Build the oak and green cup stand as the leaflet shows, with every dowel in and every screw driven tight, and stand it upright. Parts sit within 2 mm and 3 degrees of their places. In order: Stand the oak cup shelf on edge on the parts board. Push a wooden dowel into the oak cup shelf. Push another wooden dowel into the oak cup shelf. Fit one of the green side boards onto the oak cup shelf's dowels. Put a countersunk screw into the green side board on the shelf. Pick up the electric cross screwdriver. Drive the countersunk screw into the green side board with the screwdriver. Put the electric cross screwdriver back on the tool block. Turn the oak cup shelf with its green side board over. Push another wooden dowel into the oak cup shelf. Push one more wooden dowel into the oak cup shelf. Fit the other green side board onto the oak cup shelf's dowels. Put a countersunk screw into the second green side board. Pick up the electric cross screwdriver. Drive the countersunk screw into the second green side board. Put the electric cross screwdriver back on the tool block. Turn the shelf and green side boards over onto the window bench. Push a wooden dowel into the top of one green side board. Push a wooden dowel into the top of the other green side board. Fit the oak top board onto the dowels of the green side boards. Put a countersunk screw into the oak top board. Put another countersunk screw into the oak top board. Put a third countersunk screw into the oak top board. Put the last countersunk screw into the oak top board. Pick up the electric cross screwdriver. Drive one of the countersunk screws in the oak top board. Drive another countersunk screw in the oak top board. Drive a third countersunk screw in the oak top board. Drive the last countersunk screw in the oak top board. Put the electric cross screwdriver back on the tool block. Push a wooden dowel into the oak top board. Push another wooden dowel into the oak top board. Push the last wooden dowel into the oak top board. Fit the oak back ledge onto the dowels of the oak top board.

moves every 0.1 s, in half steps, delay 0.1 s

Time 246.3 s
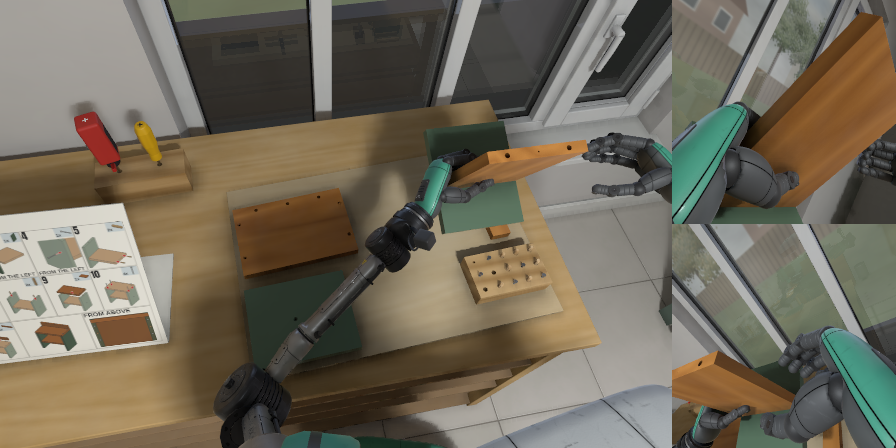C560 R607649364403522504501483599056t515511625i521583625m504583625r487583622l472585609e667656255 L569663370597509521514551415011t513469624i518442625m500444624r488446621l473447609e468691282

R514512497477512523500e499520483 L519526496447526494500
R508506498486508515500e500508488 L517530497446526495500
R502502497494502506500 L516532498451524499500
R499498497 L505518503468516501500
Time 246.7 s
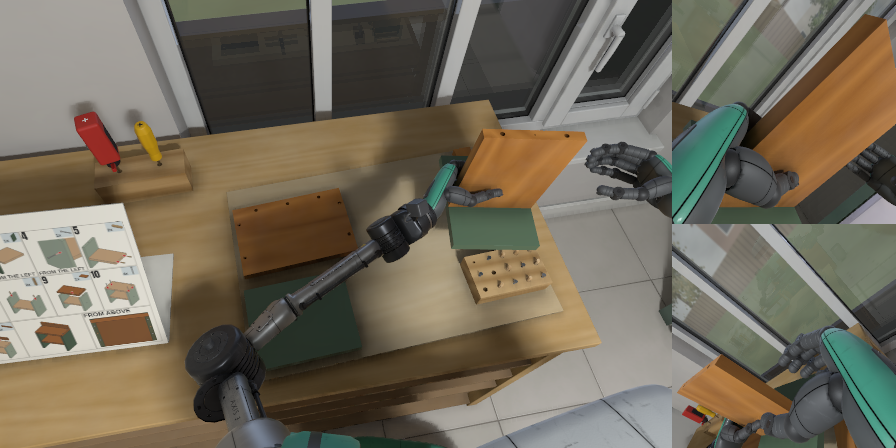C560 R610651364401508510510500599056t515511625i521583625m504583625r487583622l472585609e667660252 L574669368600507498497514401011t513469624i518442625m500444624r488446620l473447609e459675293

L498504503
hold
hold
L499492497
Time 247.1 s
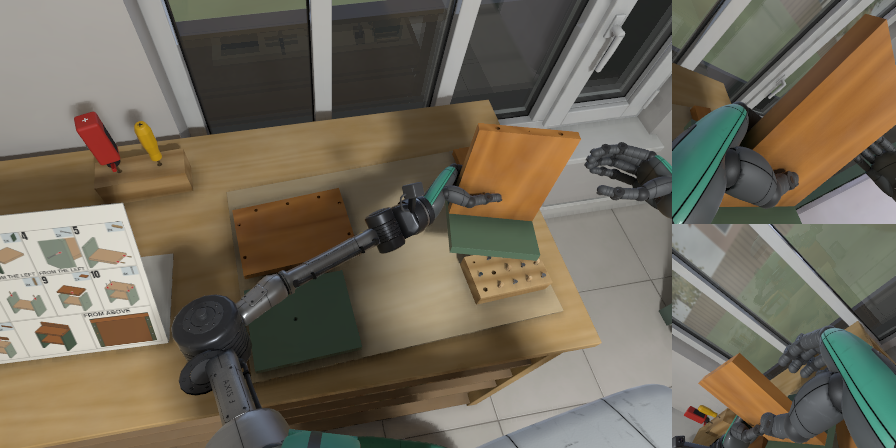C560 R610651364401507510510500600056t515511625i521583625m504583625r487583622l472585609e667660252 L575673368599507490490500400011t513469624i518442625m500444624r488446620l473447609e457665298

Ll499500500
R499498497
R499496494
hold
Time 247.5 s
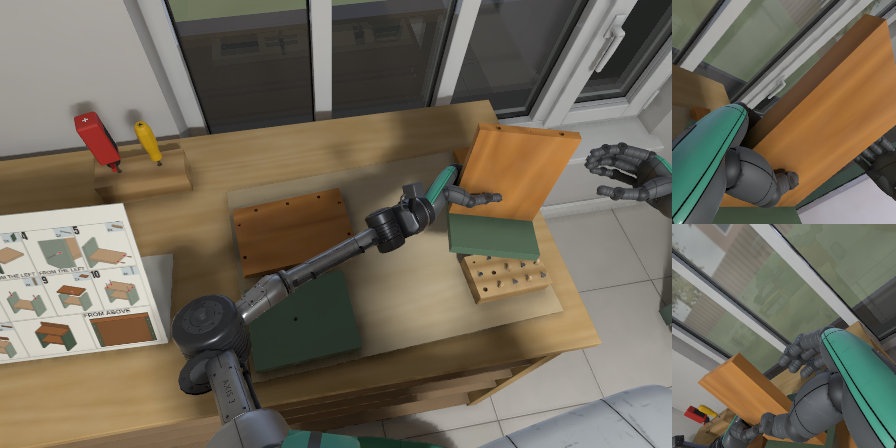C560 R610651364401507510510500600056t515511625i521583625m504583625r487583622l472585609e667660252 L575672368599507490490500400011t513469624i518442625m500444624r488446620l472447609e457664298

hold
hold
R477494506501500503500t500503500i500497500m500497500r500497500l500497500 L499498497508500498500
R452490514501498506500t500508500i500492500m500492500r500492500l500492500 L499500497515500495500t499457477i502523489l501499500
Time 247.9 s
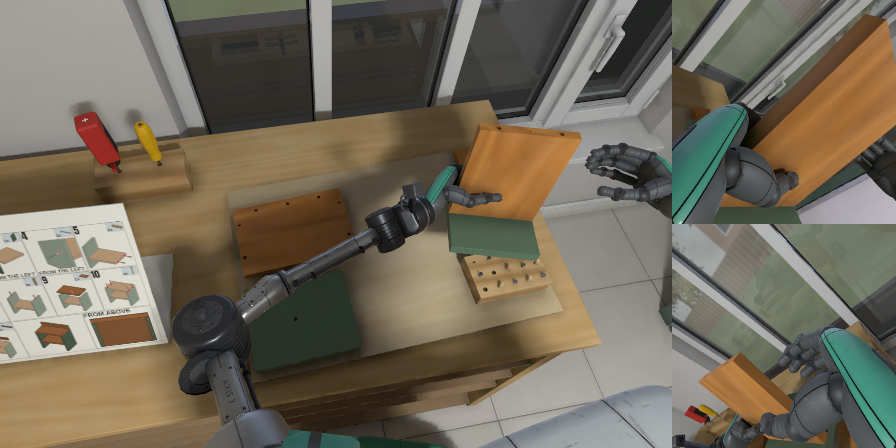C560 R610651364401507510510500600056t515511625i521582625m504582625r487583622l472585609e667660251 L575672368599507490490501400011t513469624i518442625m500444624r488446620l472447609e457664298

R435492515501498506500t500502500i500499500m500499500r500494500l500494500 L499502497519500493500
R433496511t501513498i500494499m500497499r500494500l500495500 L498500499520500492500t499457478i501522489m505515491l501500500
R431498507t500501500i500498500m500497500r500498500 L498500499i500521491m505515492l500501500
R430498504t500504500i500495500m500495500r500495500l500496500 Lt500457479i498519491
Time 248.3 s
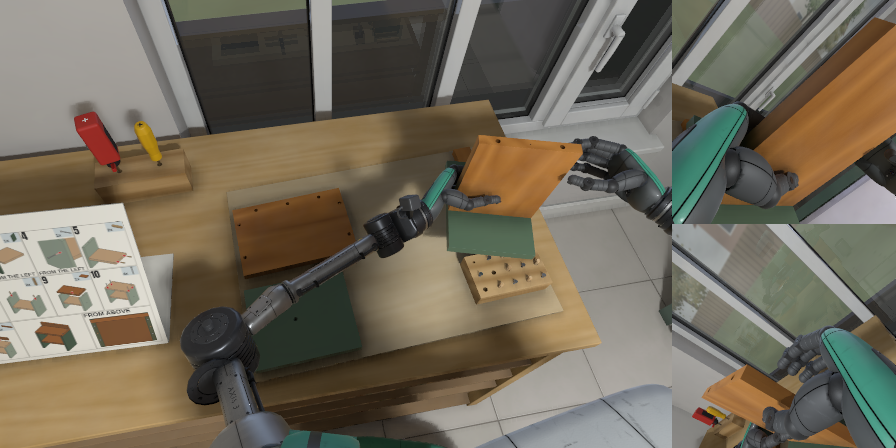C560 R596649367400504508509500600042t515520624i521576625m504578625r487576622l472577609e664662256 L575673368600504491491514401012t512470624i522443625m501444624r488445620l473445609e459671296

R433500504t500501500i500496500m500496500e492496523 Li499517492m502512494
R438502503t501508499m500499500r500496500l500496500e492494523 Lt506456478i502516492m497505498r500507496
R448500502t502524494i500490498m500495498e491496521
R458498501t504536487i499483496m500491497e492496516 Lt508455478i498515493m498508497
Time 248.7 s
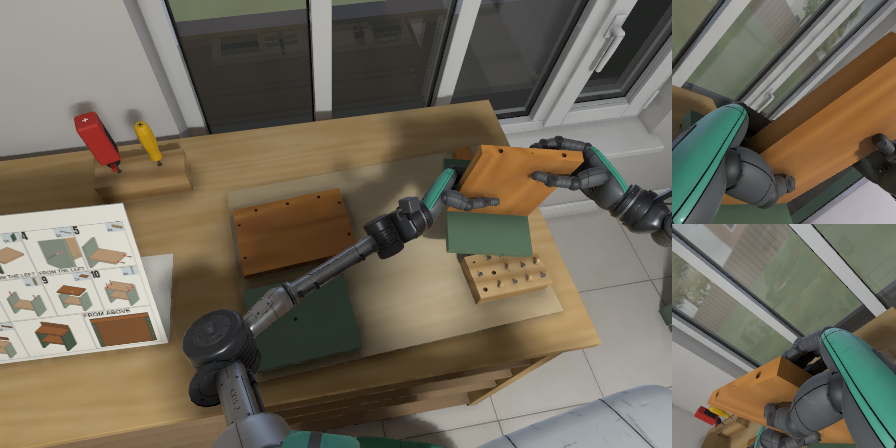C560 R583650368400504508508500600034t515523624i521572625m504574625r487571622l472573609e662662261 L575673368600504491491514401012t507471624i523444624m506444624r487445620l472445609e459672295

R476498501t503528490i499487497m500493498e495496511 L501496496503500499500t508456479i497517493m499510496r501506497
Rt498484504i500507502m500502502r500501500l501502500e498498503 Lt507458479i497521491m500512494
Rt498479505i501507502m500505503
R499498497502500501500t499493503i501501501m500502502r500497500l500497500 Lt508459480i500523490m501513494
